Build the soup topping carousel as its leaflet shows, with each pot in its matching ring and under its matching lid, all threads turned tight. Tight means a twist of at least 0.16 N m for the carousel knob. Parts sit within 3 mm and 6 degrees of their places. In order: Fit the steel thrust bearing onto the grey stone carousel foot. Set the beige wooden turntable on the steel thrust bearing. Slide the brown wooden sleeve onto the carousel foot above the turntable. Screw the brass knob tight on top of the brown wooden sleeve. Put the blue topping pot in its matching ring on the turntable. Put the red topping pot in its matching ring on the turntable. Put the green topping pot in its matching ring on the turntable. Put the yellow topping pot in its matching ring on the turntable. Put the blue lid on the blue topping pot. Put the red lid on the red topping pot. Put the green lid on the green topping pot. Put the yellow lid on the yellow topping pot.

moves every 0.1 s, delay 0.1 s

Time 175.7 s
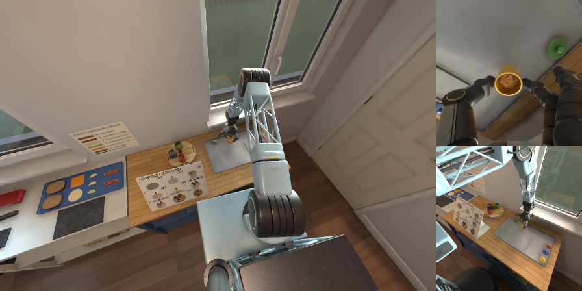C556 R521767452500600500419500559050t500461676i530595676m500534678r470595676e534595398

R449495484500513500500
R449496484500513500500
R449496484500512500500
R449495485500512500500
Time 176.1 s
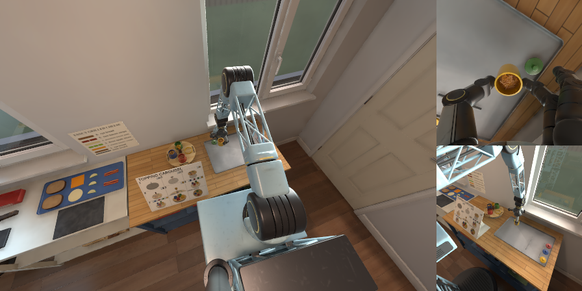C556 R501765445500600500432500573050t500461676i530595676m500534678r470595676e516592394

R449495486500512500500
R449495486500513500500
R448496487500512501500
R448495487501511500500
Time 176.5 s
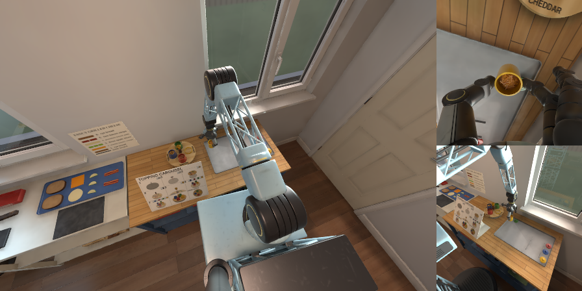C556 R477763438500600500448500585050t500461676i530595676m500534678r470595676e495591387

R448495488500511500500
R447495487500511500500
R449496488500510500500
R449496489501509500500
